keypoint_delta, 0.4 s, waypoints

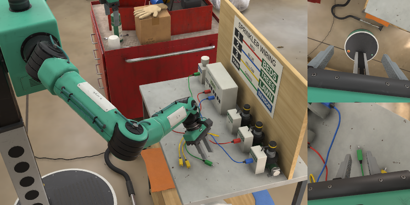R 164 1107 1065, 40 87 -29, -58 0 -81, 34. L -215 776 1585, 0 100 0, 41 0 -91, 110. Base. Camera 1167, -2 62 78, 100 4 0

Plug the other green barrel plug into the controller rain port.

R505544498499501499498501500 L500500500500500500500500500 B500500500
